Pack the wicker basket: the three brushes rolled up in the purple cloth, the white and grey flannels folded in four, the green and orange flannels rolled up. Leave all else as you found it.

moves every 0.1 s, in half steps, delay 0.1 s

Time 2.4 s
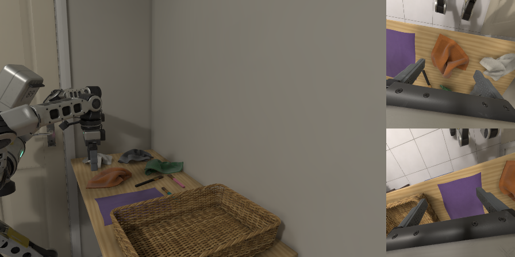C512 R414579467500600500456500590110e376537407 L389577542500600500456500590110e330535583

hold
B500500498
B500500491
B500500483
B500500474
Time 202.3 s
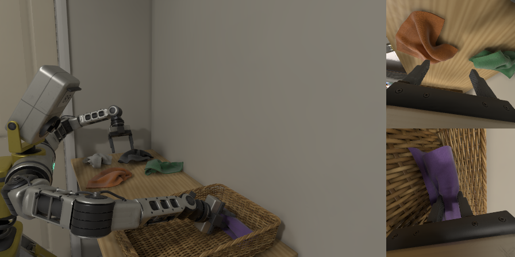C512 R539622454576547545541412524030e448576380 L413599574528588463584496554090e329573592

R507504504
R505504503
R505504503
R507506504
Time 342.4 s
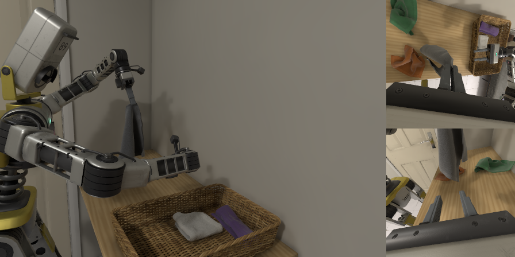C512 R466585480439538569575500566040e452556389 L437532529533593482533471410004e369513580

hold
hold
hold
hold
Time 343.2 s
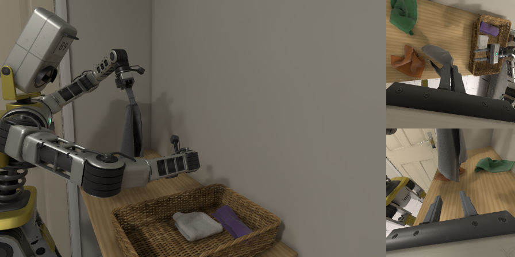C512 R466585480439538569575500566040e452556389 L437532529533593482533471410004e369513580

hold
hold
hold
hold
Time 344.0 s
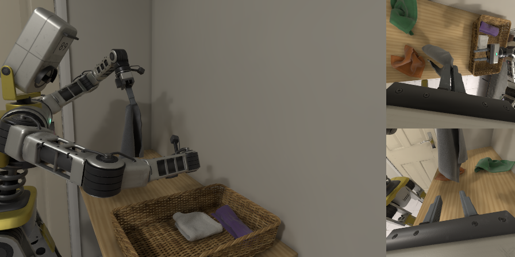C512 R466585480439538569575500566040e452556389 L437532529533593482533471410004e369513580

hold
hold
hold
hold
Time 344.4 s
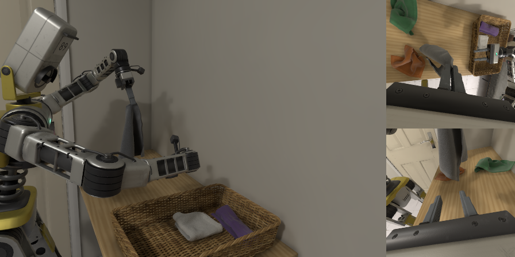C512 R466585480439538569575500566040e452556389 L437532529533593482533471410004e369513580

hold
hold
hold
hold
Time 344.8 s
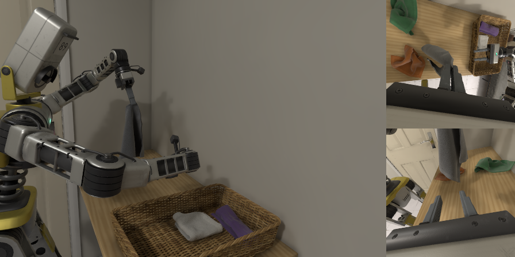C512 R466585480439538569575500566040e452556389 L437532529533593482533471410004e369513580

hold
hold
hold
hold
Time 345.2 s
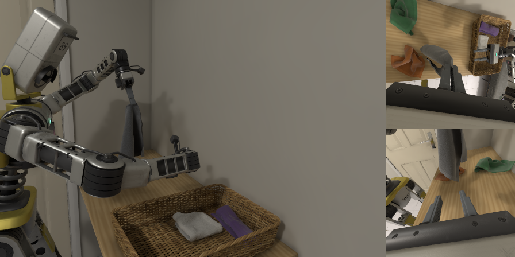C512 R466585480439538569575500566040e452556389 L437532529533593482533471410004e369513580

hold
hold
hold
hold
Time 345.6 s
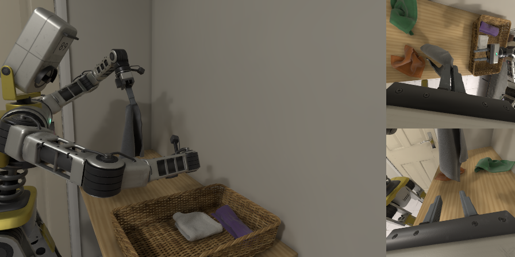C512 R466585480439538569575500566040e452556389 L437532529533593482533471410004e369513580

hold
hold
hold
hold
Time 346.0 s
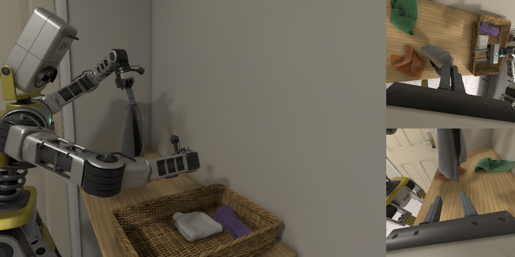C512 R466585480439538569575500566040e452556389 L437532529533593482533471410004e369513580

hold
hold
hold
hold
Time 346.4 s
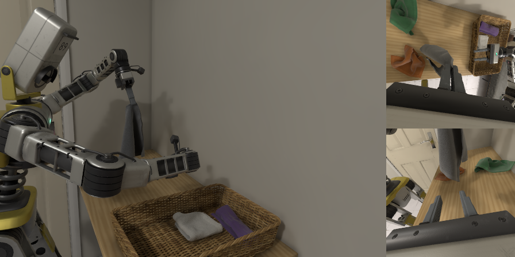C512 R466585480439538569575500566040e452556389 L437532529533593482533471410004e369513580

hold
hold
hold
hold
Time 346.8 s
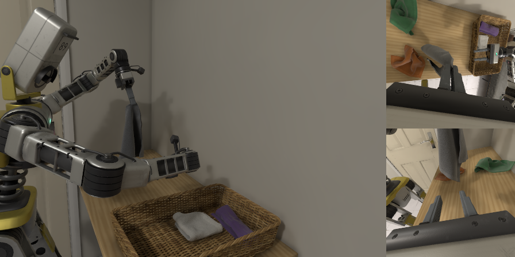C512 R466585480439538569575500566040e452556389 L437532529533593482533471410004e369513580

hold
hold
hold
hold
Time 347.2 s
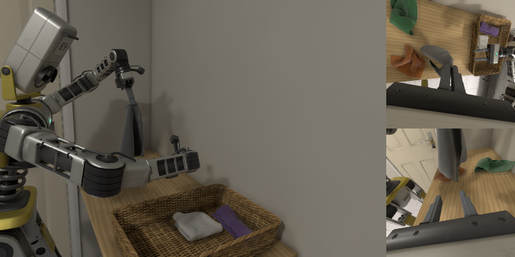C512 R466585480439538569575500566040e452556389 L437532529533593482533471410004e369513580

hold
hold
hold
hold
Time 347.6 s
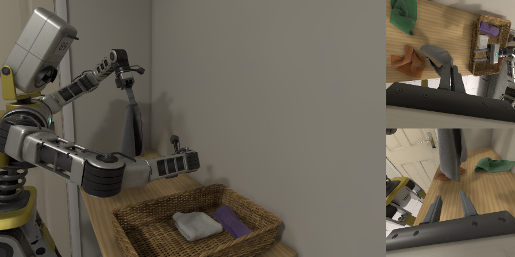C512 R466585480439538569575500566040e452556389 L437532529533593482533471410004e369513580

hold
hold
hold
hold
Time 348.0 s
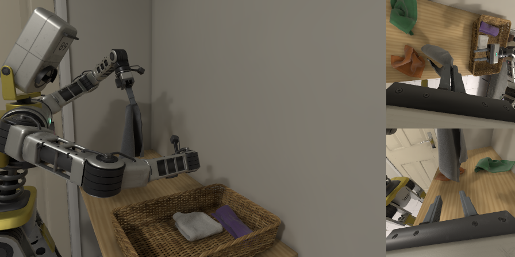C512 R466585480439538569575500566040e452556389 L437532529533593482533471410004e369513580

hold
hold
hold
hold
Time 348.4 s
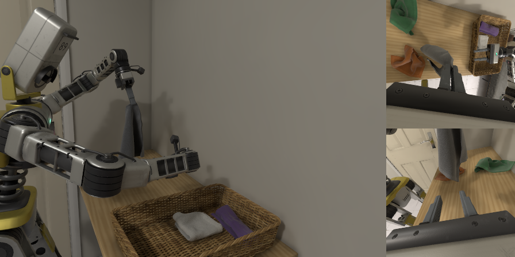C512 R466585480439538569575500566040e452556389 L437532529533593482533471410004e369513580

hold
R486498522504512502494
R473498545505526503500
R469496552505530503500
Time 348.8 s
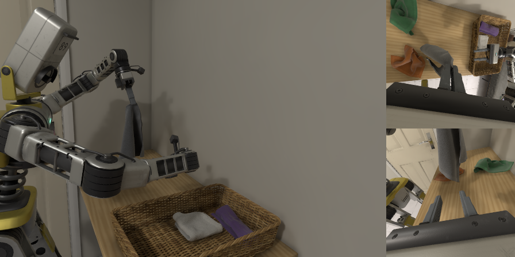C512 R465585482441537572577500564034e451556388 L437532529533593482533471410004e369513580

R469496552505530503500
R469496552505532503500
R469496552505532503500
R469496552506530501500
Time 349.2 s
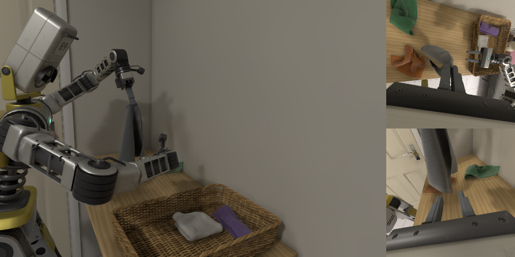C512 R458584493458533585590500544034e448557383 L437532529533593482533471410004e369513580

R471498553506530501500
R471498553505530503500
R472496551505528503500
R479500546504518500500
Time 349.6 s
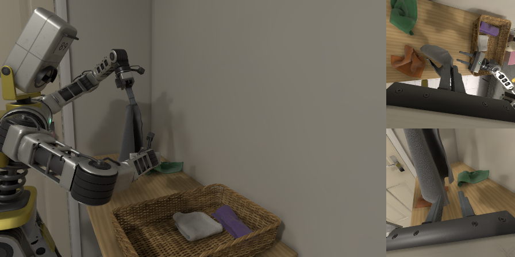C512 R451584505478529593597500523034e449557384 L437532529533593482533471410004e369513580

R489508544
R495512543500502500500
R496512541
R497506526
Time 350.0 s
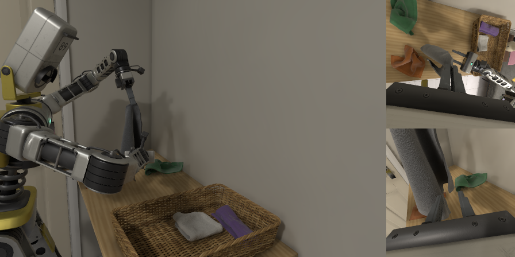C512 R448585514486527595599500515034e453555392 L437532529533593482533471410004e369513580

hold
R501500498
hold
hold
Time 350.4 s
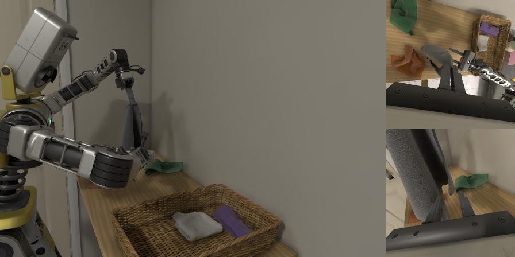C512 R447586518486527595599500515034e454554395 L437532529533593482533471410004e369513580

hold
R501500503500500500496
R499504513
R497508526
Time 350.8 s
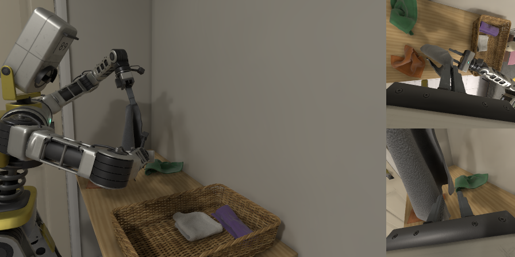C512 R448586518486527595599500515030e454554395 L437532529533593482533471410004e369513580

R495510529
R495510529
R495510529
R497510530
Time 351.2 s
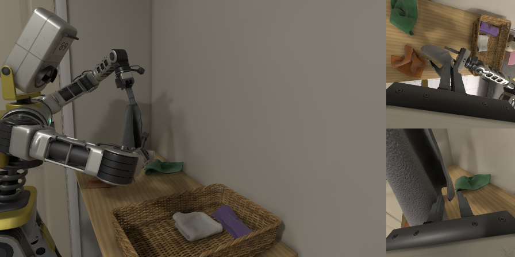C512 R447588525486527595599500515030e456555402 L437532529533593482533471410004e369513580

R497508530
R496508528
R498506517
hold
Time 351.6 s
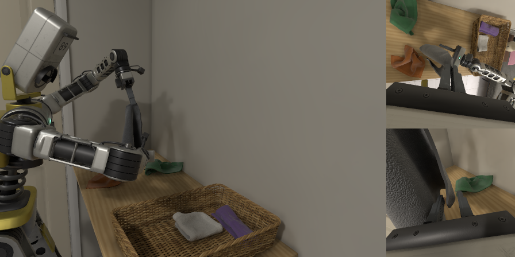C512 R446590531486527595599500515030e457555408 L437532529533593482533471410004e369513580

hold
R500500500500500500470
R500500500
hold
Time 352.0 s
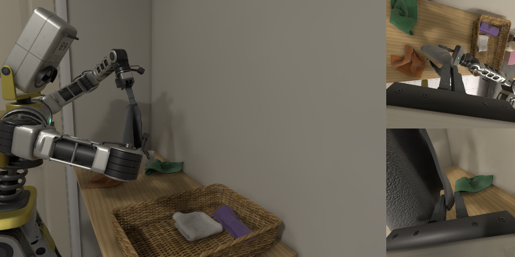C512 R446590531486527595599500515005e457556409 L437532529533593482533471410004e369513580

hold
hold
hold
hold
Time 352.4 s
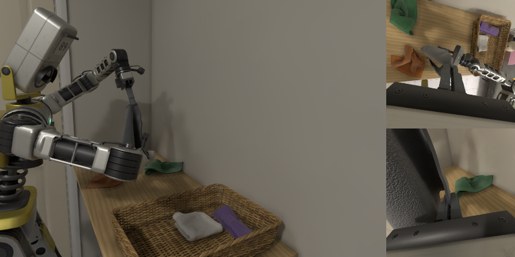C512 R446590531486527595599500515003e457556409 L437532529533593482533471410004e369513580

hold
hold
hold
hold
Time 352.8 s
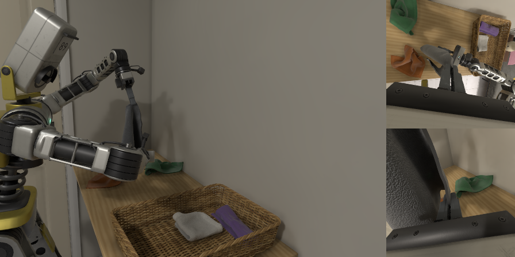C512 R446590531486527595599500515003e457556409 L437532529533593482533471410004e369513580

hold
hold
hold
hold
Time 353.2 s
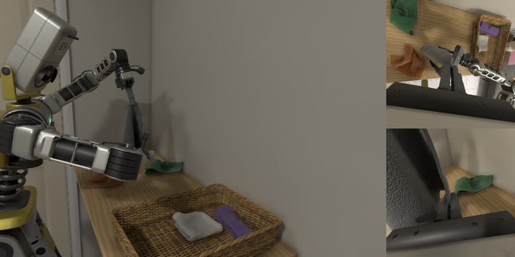C512 R446590531486527595599500515003e457556409 L437532529533593482533471410004e369513580

hold
hold
hold
hold
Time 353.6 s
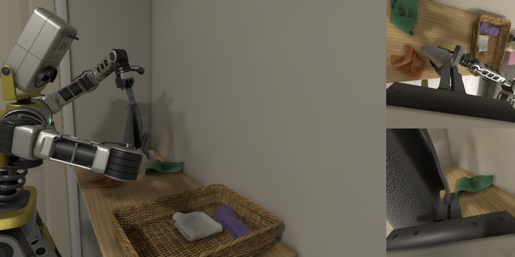C512 R446590531486527595599500515003e457556409 L437532529533593482533471410004e369513580

hold
hold
hold
hold
R519492478489498494500 L506502501502506501500
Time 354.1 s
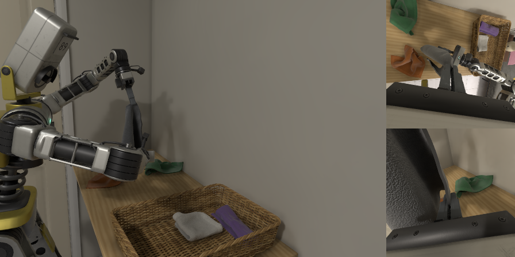C512 R446590531486527595599500515003e457556409 L437532529533593482533471410004e369513580

R537486454478496490500 L513504505506512501500
R546484445475496488500 L516504504508514502500
R545486447473496487500e495414479 L516504504508512502500
R541482450473496487500e492418482 L515506506508512502500
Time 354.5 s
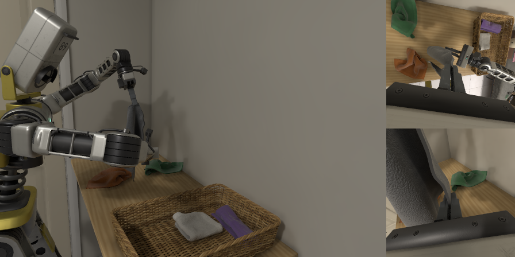C512 R452588523486539591598496517003e458543405 L440533529531594483527474407004e371513578

R539480453474496486500e488426484 L515508506506514501500
R539480453474496486500e486434488 L516510504506514501500
R539480455475496488500e485442490 L515512506508512502500
R535478458475496488500e485448494 L515514506508512502500
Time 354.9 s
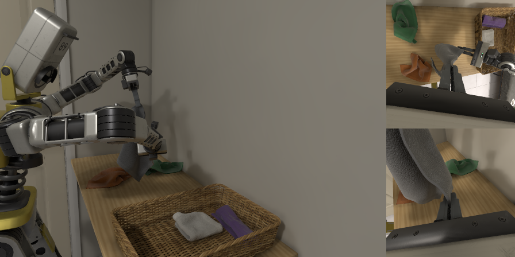C512 R461584512488558581597490521003e455527401 L443535531528595485519479404004e375513577

R534478459474496486500 L515518506508514502500
R533476461474496486500 L515518506508514502500
R532476463475496488500 L515518506508514502500
R531476465475496488500 L516520504508514502500
